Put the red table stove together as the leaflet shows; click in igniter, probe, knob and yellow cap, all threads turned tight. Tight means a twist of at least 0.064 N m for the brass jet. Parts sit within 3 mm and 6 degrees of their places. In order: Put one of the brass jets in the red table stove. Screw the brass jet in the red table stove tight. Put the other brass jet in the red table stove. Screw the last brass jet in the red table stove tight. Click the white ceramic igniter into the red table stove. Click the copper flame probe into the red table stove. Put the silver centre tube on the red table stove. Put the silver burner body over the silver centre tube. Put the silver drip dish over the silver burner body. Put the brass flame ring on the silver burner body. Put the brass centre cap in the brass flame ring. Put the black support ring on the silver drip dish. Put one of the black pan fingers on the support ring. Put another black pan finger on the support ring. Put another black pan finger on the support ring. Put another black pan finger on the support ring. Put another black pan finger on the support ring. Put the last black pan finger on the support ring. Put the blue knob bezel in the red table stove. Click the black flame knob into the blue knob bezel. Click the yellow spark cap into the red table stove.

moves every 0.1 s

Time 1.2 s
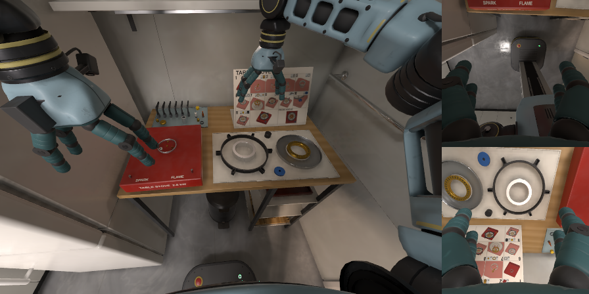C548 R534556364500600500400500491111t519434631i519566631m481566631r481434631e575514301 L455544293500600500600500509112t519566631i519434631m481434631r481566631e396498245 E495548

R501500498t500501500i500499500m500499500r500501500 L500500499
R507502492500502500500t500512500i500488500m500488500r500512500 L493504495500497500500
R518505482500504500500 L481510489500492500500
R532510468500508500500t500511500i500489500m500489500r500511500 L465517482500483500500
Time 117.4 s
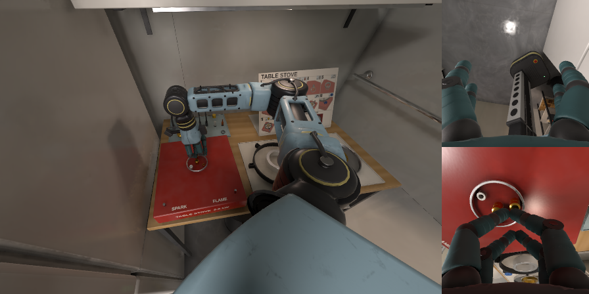C547 R483604347520598499506500600000t519485630i519501629m481506631r481494631e548549349 L407560163499600492472508596112t519566631i519434631m481434631r481566631e466531125 E450547

Rt500502502m500498500
Rt500504501
Rt500505500
Rt500506499
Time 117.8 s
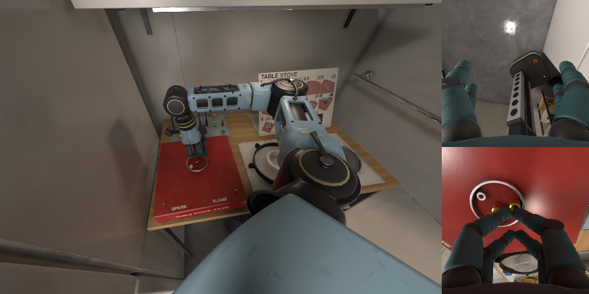C547 R483604347520598499506500600000t519489631i519504631m481507632r481493632e548549349 L407560163499600492472508596112t519566631i519434631m481434631r481566631e466531125 E450547

R501503499t500506499
R501506499t500506500
R502509500t500505500
R502511499t500503499i500494498m500493497r500507497
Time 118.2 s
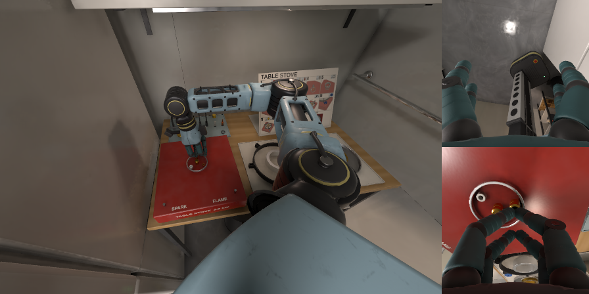C547 R482605347519598499506500600000t519493632i519506631m481507632r481493632e548550349 L407561163499600492472507596112t519566631i519434631m481434631r481566631e466531125 E450547

Rt500504497i500490496m500489495r500511495
R503510500500502499500
R502510498499513499500
R502510496499525498500
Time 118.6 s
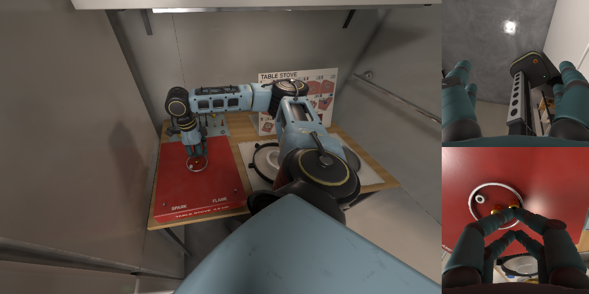C547 R482605347518598499509499600000t518492631i519505631m481506632r481494632e549550349 L407561163499600492472507596112t519566631i519434631m481434631r481566631e466531125 E450547

R501509495498536498500
R500509494498541498500
R500509494498543498500
R500509494498541498500
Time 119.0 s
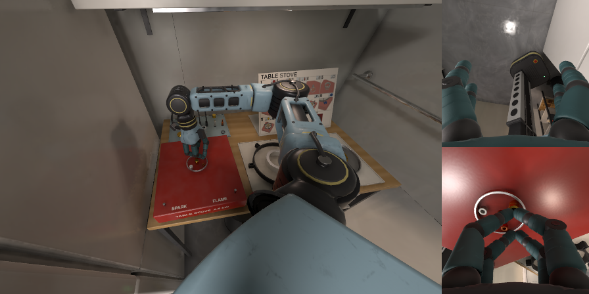C547 R482605346515598491552500586000t518491631i519505630m481506632r481494632e549550349 L407561163499600492472507596112t519566631i519434631m481434631r481566631e466531125 E450547

R500509495498531498500
R501509496
hold
hold
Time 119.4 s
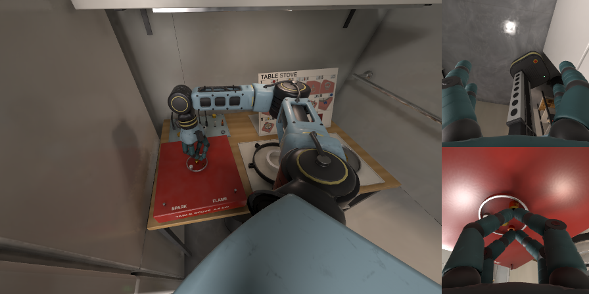C547 R481605345513598488568500573000t517491631i519505630m481506632r481494632e550551349 L407561163499600492472507596112t519566631i519434631m481434631r481566631e466531125 E450547

hold
hold
R501510497498511499500e501499500
R500511496498520499500
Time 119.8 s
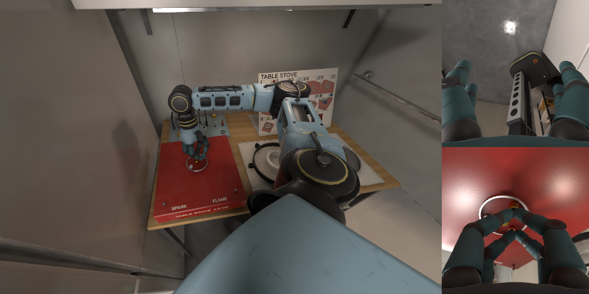C547 R481605345512598487572500569000t517491631i519505630m481506632r481494632e550551349 L407561163499600492472507596112t519566631i519434631m481434631r481566631e466531125 E450547

R500511496498520499500
hold
hold
R502510497498503498500
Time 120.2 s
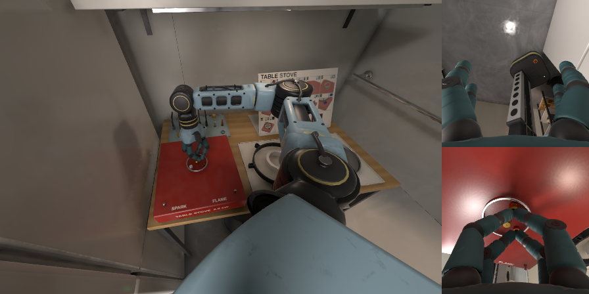C547 R480606345510598486581500559000t517491631i519505630m481506632r481494632e551550349 L407561163499600492472507596112t519566631i519434631m481434631r481566631e466531125 E450547

hold
hold
hold
R502504497
R502498497
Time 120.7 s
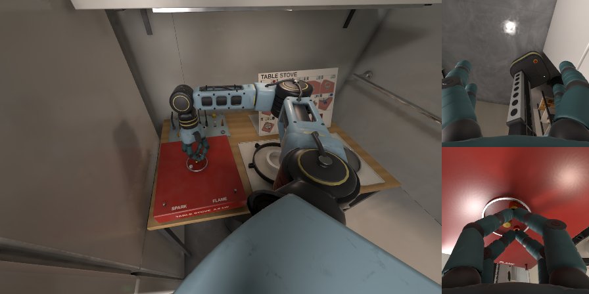C547 R480605345510598486582500557000t517491631i519505630m481506632r481494632e551550349 L407561163499600492472507596112t519566631i519434631m481434631r481566631e466531125 E450547

R502497497
R502497498
hold
hold
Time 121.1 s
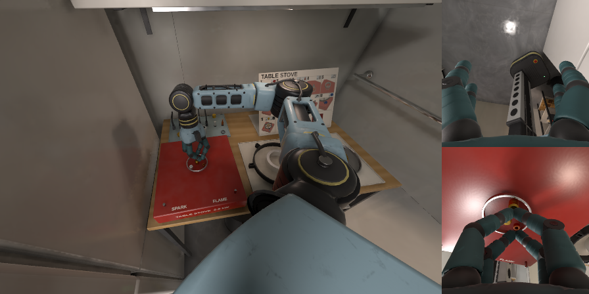C547 R481605344511598484582500557000t519492631i519504631m481506632r481494632e551550348 L407560163499600492472508596112t519566631i519434631m481434631r481566631e466531125 E450547

hold
Rt500506498i500491496m500489495r500511495
Rt500507497i500489495m500487494r500513494
Ri500488494m500486493r500514493
Rt500508496i500487493m500485492r500515492
R501500500t500509496i500486493m500484492r500516492
Rt500507497i500489495m500487494r500513494
Rt500502499i500497498m500495497r500505497
Rt500501499
Rr500505497
hold
Rm500495497
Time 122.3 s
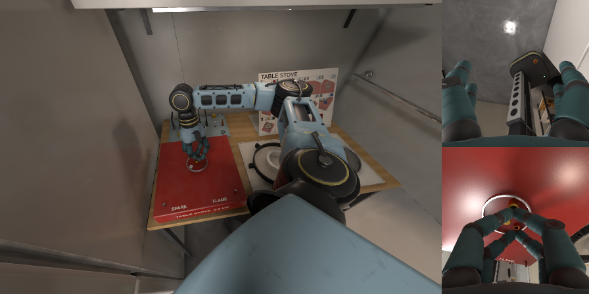C547 R481605344512598484582500557000t519491630i519504630m481506631r481494631e551550348 L407560163499600492472508596112t519566631i519434631m481434631r481566631e466531125 E450547

R501493501m500495498r500505498
R502480505
R506477519501499501500t500501499i500499499m500497498r500503498
R511485540503498502500t500496500i500506500m500504499r500495499
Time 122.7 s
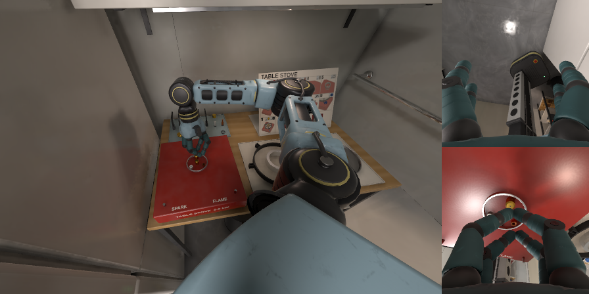C547 R482600347511598484582500558000t519491630i519504630m481507631r481494631e552549348 L407561163499600492472508596112t519566631i519434631m481434631r481566631e466531125 E450547

R515498559504498503500t500490501i500514501m500512500r500487500
R518510572505498504500t500489501i500516501m500514501r500485501
R520517578506498504500i500512501r500489501
R522520580507497504500t500497500i500506500m500506500
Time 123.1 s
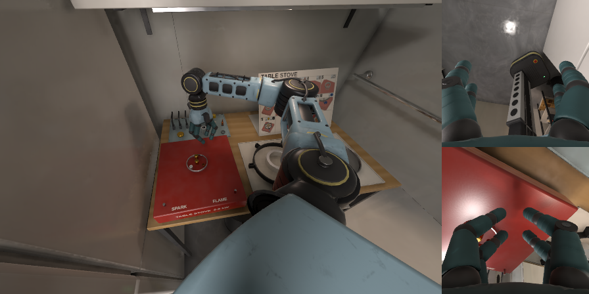C547 R487602368507599489580501559022t519480631i519519631m481519631r481480631e554549347 L407560163499600492472507596112t519566631i519434631m481434631r481566631e466531125 E450547

R522521581507497504500e497502501
R522522581507497505500r500500499e491502502
R521521580507497505500r500501500
R521520577507497504500m500499500
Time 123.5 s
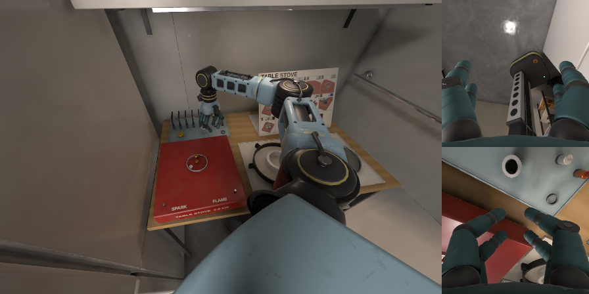C547 R493609393502600494579502562024t519480631i519520631m481520631r481480631e551550348 L407561163499600492472507596112t519566631i519434631m481434631r481566631e466531125 E450547

R519519569507498503500t500501500
R516516558506498502500i500499500r500501500
R512511541
R507507524503499501500
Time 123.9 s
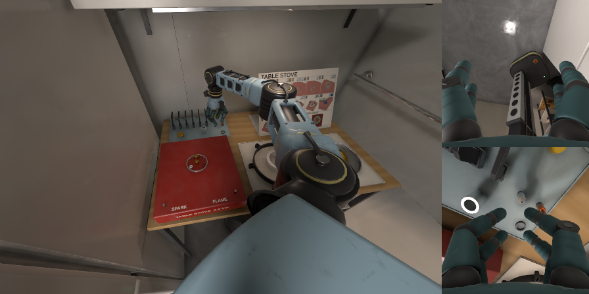C547 R498614410500600498577501563022t519481631i519519631m481520631r481481631e542552349 L407561163499600492472508596112t519566631i519434631m481434631r481566631e466531125 E450547

hold
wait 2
R501499500
hold
R500504500
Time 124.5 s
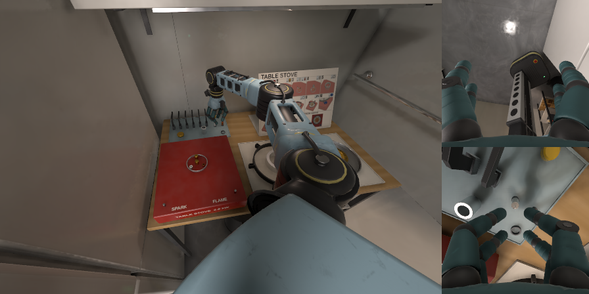C547 R498614413500600500577500564022t519481631i519519631m481519631r481481631e541553349 L407561163499600492472508596112t519566631i519434631m481434631r481566631e466531125 E450547

R500512500
R500519500
R500522500
R500519500
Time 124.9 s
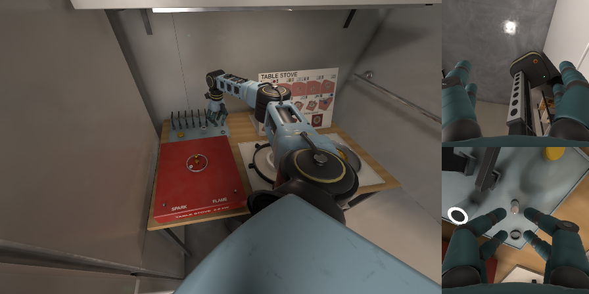C547 R498618413500600500577500564022t519481631i519519631m481519631r481481631e539555349 L407561163499600492472508596112t519566631i519434631m481434631r481566631e466531125 E450547

hold
hold
hold
Rt500505500i500495500m500495500r500506500
